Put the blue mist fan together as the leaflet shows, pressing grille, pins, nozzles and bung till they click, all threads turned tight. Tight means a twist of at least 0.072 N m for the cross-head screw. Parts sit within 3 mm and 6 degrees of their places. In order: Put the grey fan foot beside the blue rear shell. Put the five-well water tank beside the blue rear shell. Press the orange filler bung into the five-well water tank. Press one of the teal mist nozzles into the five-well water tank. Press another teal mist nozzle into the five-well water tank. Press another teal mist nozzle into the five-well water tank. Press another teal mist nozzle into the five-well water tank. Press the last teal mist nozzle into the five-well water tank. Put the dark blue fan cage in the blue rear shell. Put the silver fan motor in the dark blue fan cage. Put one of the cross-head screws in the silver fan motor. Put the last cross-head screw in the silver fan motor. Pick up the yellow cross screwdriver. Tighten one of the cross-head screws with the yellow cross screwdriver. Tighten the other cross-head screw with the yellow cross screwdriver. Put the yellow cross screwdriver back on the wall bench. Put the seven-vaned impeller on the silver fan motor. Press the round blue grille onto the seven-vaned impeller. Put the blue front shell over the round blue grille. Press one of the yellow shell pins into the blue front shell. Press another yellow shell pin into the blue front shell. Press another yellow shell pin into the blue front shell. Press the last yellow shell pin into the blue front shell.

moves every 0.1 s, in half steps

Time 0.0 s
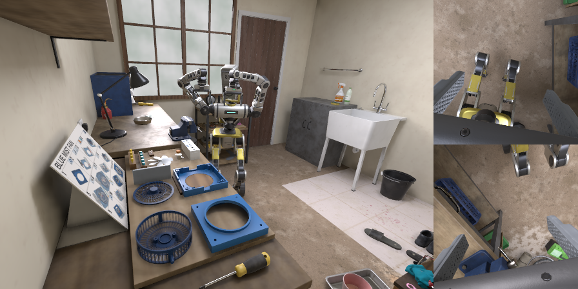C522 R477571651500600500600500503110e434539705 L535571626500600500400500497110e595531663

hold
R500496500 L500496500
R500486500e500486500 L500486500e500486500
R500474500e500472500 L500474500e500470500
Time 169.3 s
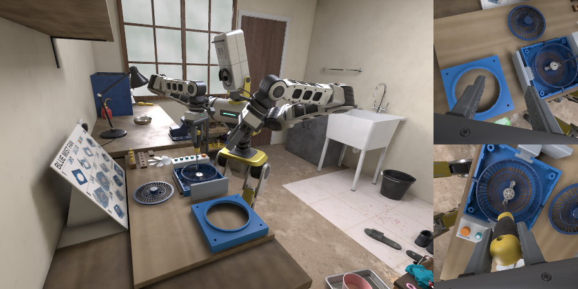C522 R483580459500600499458499409032e431528509 L513563404446584505510500600056e609527428

R501500501501386501500
R501500501501386501500
R500502500500386500500e495522490
R500502500501384499500
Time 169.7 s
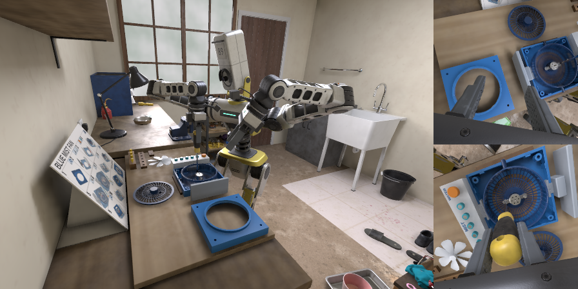C522 R483580459500600500541500409032e430533507 L513562404446584505510500600056e609527428

R500500500500386500500
R501500501500386500500
R501500501500394500500
R500508500500432500500
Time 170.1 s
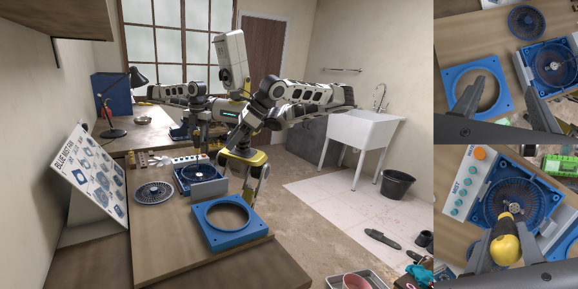C522 R483580459500600500595500470032e429539505 L513563404446584505510500600056e609527428

R500514500e497508500
R500514500e499502501
Re499502501
hold
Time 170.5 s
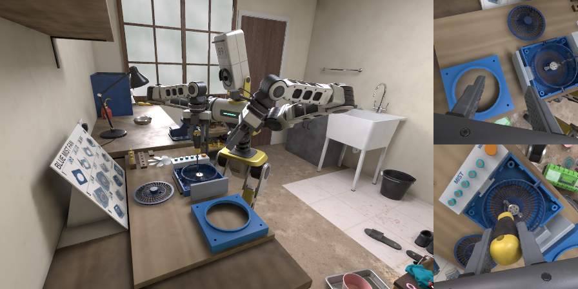C522 R484580459500600500598500480032e429539505 L513563404446584505510500600056e609527428

hold
R500514500500548500500
R499514499500596500500
R499514499500614500500
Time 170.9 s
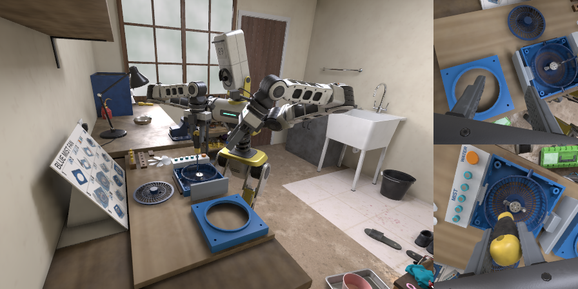C522 R484580459500600500580500440032e429538505 L513562404446584505510500600056e609527428

R499514499500616500500e502478510
R499514499500618500500e504474511
R499514499500618500500e503478508
R499514499500618500500e503480508
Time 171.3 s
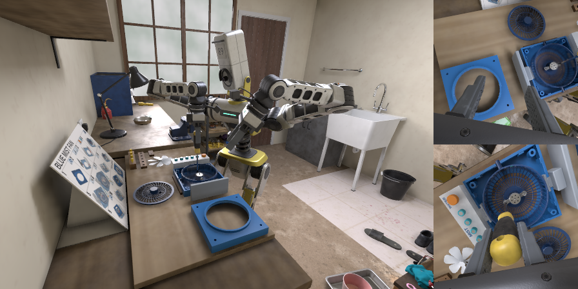C522 R484580459500600500508500400032e430532507 L513562404446584505510500600056e609527428

R499514499500618500500e505478510
R499514499500616500500e505478510
R496514499500616500500e506478508
R497514500500618500500e508476509
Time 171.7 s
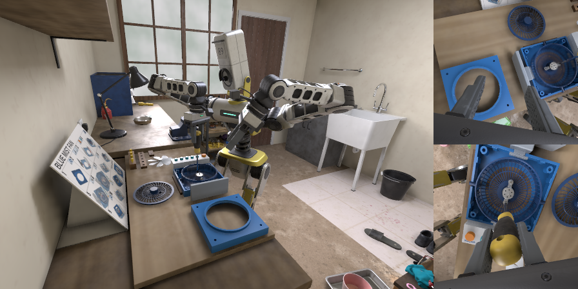C522 R483580459500600500438500422032e432527509 L513562404446584505510500600056e609527428

R497514500500618500500e510474509
R497514500501618501500e513472509
R497514500501618501500e513472509
R497514500501618501500e516472509
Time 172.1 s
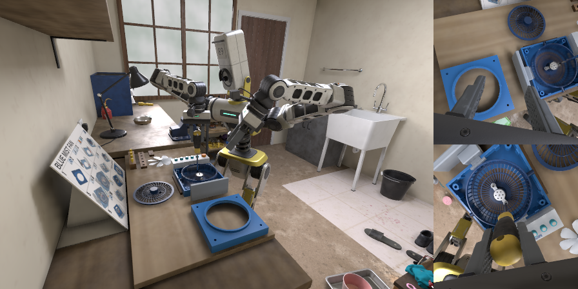C522 R483580459500600500400500507032e434521512 L513562404446584505510500600056e609527428

R497514500501616501500e518470510
R499514501501616501500e520468510
R499516501501618501500
R499516501501618501500
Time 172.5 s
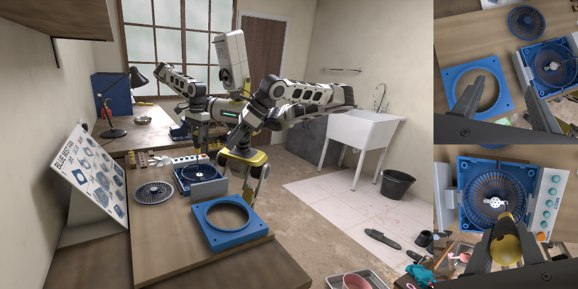C522 R483580459500600500440500580032e439514514 L513562404446584505510500600056e609527428

R499516501500618500500
R499516501500618500500
R499514501500610500500
R499506501501570501500
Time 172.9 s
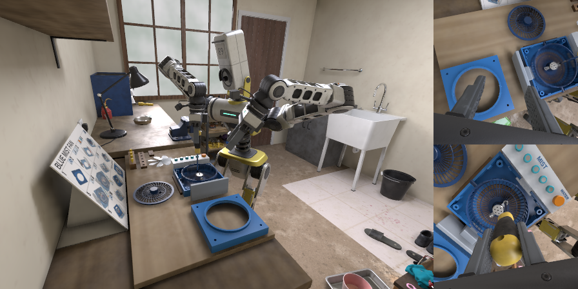C522 R483580459500600500514500599032e444507517 L513562404446584505510500600056e609527428

R499498501501520501500
R497496500500464500500e493506499
R497496500500420500500
R499498499500400500500
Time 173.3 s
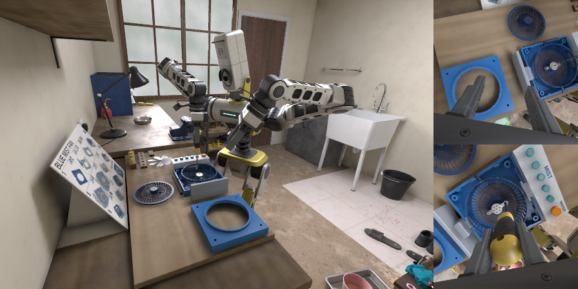C522 R483580459499600500479500598032e443508517 L513562404446584505510500600056e609527428

R500500497500396500500
R500502500500396500500
R500500500500396500500
R500500500500396500500e482526490
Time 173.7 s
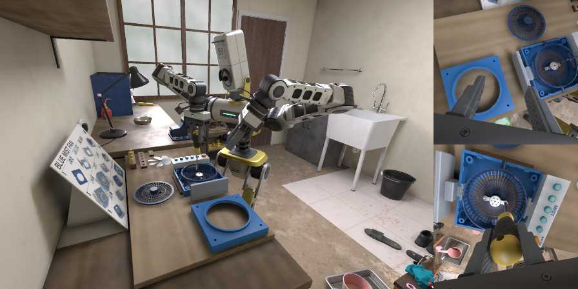C522 R483580459500600500416500554032e437515514 L513562404446584505510500600056e609527428

R501500499501396499500
R501502499500394500500
R499502499500394500500
R500500500500396500500e490526491
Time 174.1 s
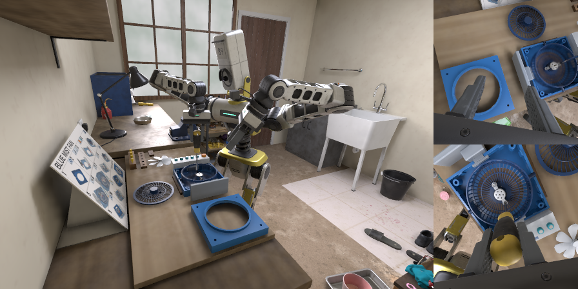C522 R483580459500600500402500479032e434522512 L513563404446584505510500600056e609527428

R501500499500396500500
R503500500500396500500
R501502501500396500500
R500502500500396500500e492522491
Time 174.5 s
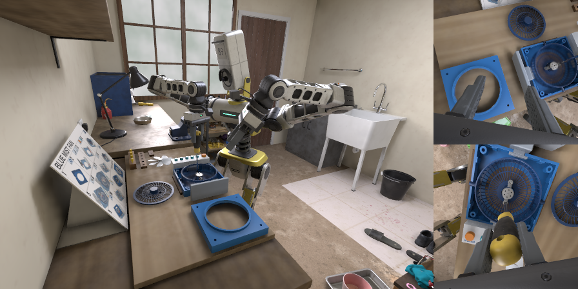C522 R483580459500600500446500416032e432528509 L513562404446584505510500600056e609527428

R500502500500402500500
R500508500500438500500
R500514500500478500500
R500516500
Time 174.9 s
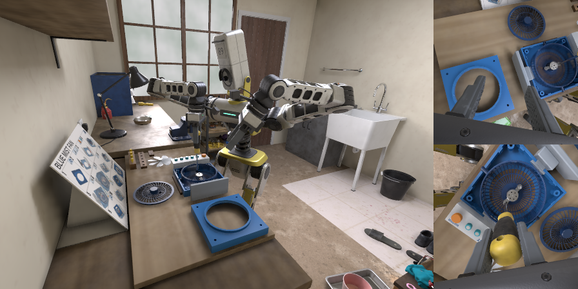C522 R483580459500600500480500402032e431531508 L513562404446584505510500600056e609527428

hold
hold
R499516499500544500500
R499516499500588500500
R499516499500606500500e506478508
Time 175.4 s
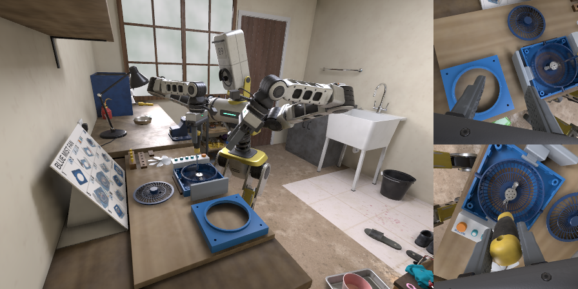C522 R483580459500600500452500413032e431529509 L513563404446584505510500600056e609527428

R499516499500608500500e508476509
R499516499500608500500e510476509
R499516499500606500500e510476509
R499516501500606500500e509478508
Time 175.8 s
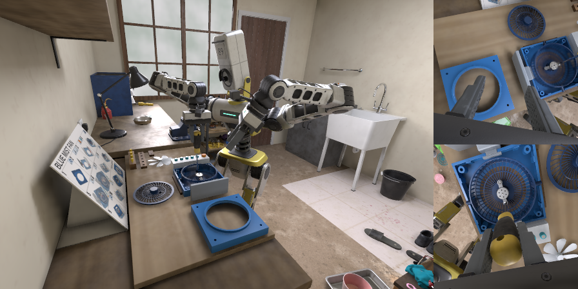C522 R483580459500600500404500472032e433523511 L513563404446584505510500600056e609527428

R499516501500608500500e512476508
R499516501500608500500e515474508
R500516500500608500500e516474506
R500514500500608500500e517474507
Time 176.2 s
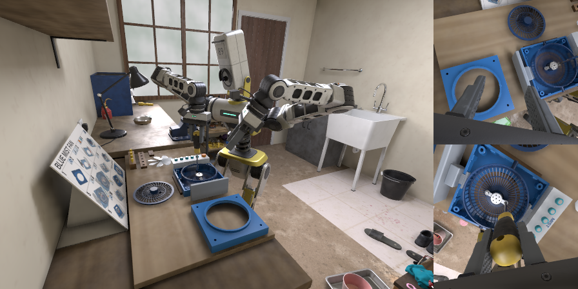C522 R483581459500600499412500548032e436517513 L513562404446584505510500600056e609527428

R499514501500608500500e520472507
R499514501501608499500e522472509
R500514500501608499500
R500514500500608500500
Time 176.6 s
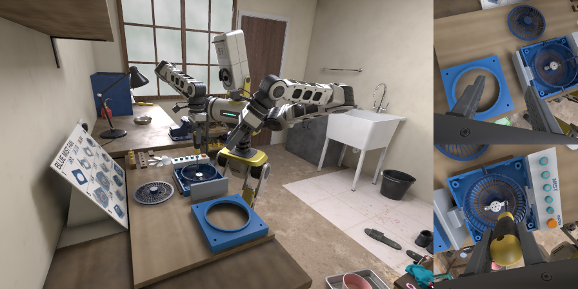C522 R483581459500600500472500596032e441511516 L513563404446584505510500600056e609527428

R501514501500600500500
R500506500500564500500
R500498500501518499500
R500496500501464499500
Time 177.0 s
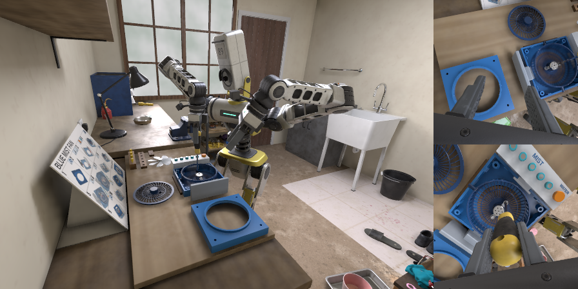C522 R483581459500600500517500599032e444507517 L513563404446584505510500600056e609527428

R499496501500420500500
R497498500500400500500
R499500499500396500500
R500500497500396500500e480526490
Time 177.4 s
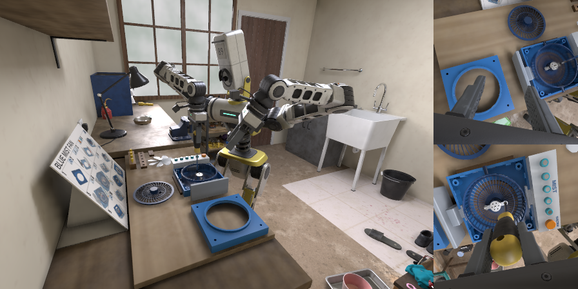C522 R483580459500600500460500592032e439513515 L513562404446584505510500600056e609527428

R501500499500396500500
R500500500500396500500
R500502500500396500500
R501502499500396500500
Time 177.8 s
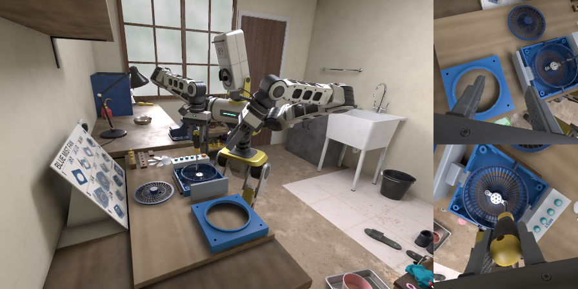C522 R483580459500600500404500528032e435519512 L513562404446584505510500600056e609527428

R501502499500394500500e488524492
R500500500500394500500
R500500500500396500500
R501502499500396500500
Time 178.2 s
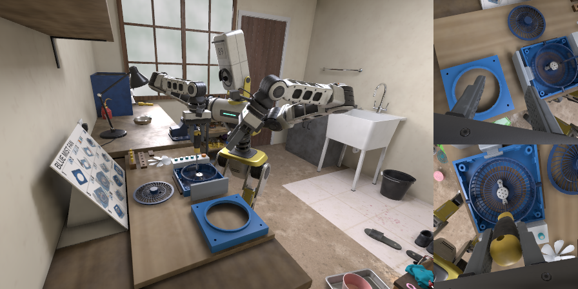C522 R483580459500600500408500460032e432525510 L513563404446584505510500600056e609527428

R501502499500396500500
R500500500500396500500
R500502500500402500500e494518495
R500508500500438500500
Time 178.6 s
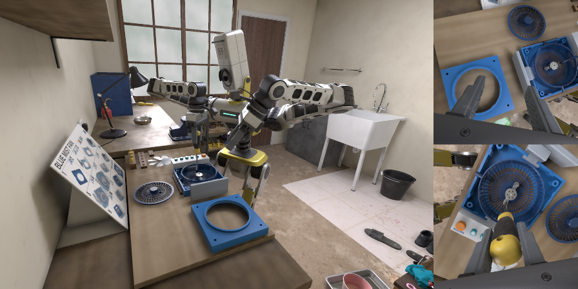C522 R483580459500600500471500404032e431531508 L513563404446584505510500600056e609527428

R500516500500478500500
R500516500
hold
hold
R500514500500544500500
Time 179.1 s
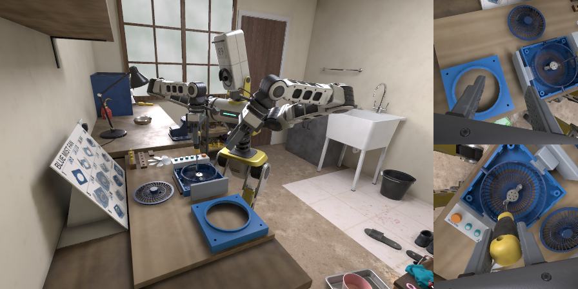C522 R483581459500600500480500402032e430531508 L513562404446584505510500600056e609527428

R500514500500588500500
R499514499500606500500
R499514499501608499500
R499514499500610500500e508476509
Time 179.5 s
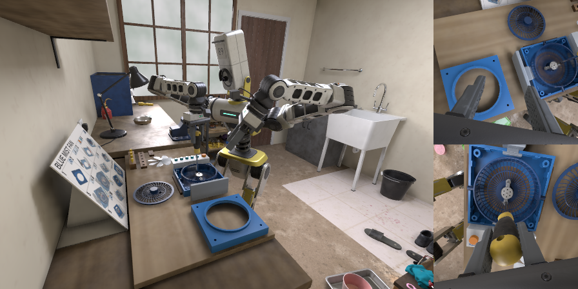C522 R483581459500600500423500437032e432528509 L513563404446584505510500600056e609527428

R499500499500492500500e500502500
hold
hold
hold
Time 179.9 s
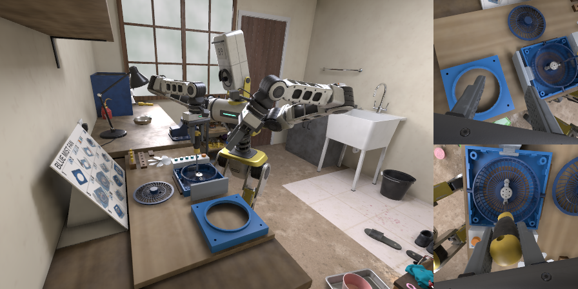C522 R483581459500600500425500434032e432528509 L513563404446584505510500600056e609527428

hold
R500506500500524500500
R500510503500550500500
R500510503500560500500
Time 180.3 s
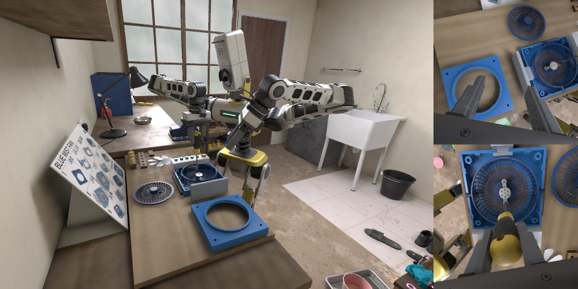C522 R483581459500600499415500448032e432527510 L513562404446584505510500600056e609527428

R500510500501558501500
R500510500503540500500
hold
hold
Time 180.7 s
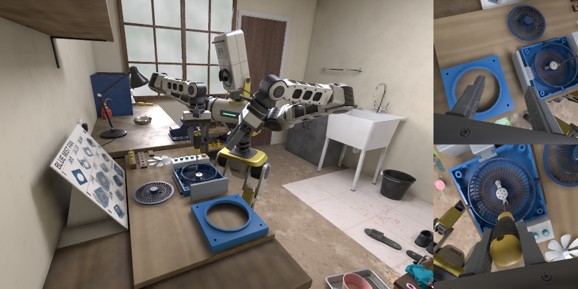C522 R483581459500600500404500471032e433525510 L513563404446584505510500600056e609527428

R500508500500496500500
R500504500500490500500
R499498499500490500500
R499490499500492500500
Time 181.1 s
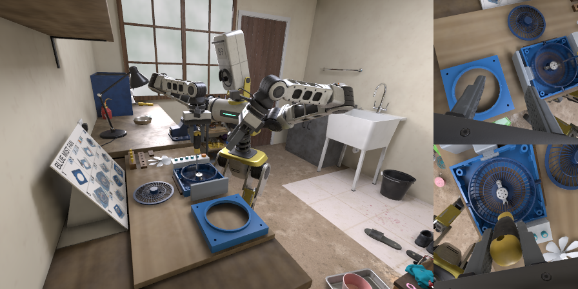C522 R483581459500600500406500467032e432526510 L513563404446584505510500600056e609527428

R500476500500494500500 L500500500
R501466501500492500500
R504474498500474500500
R505486494500450500500
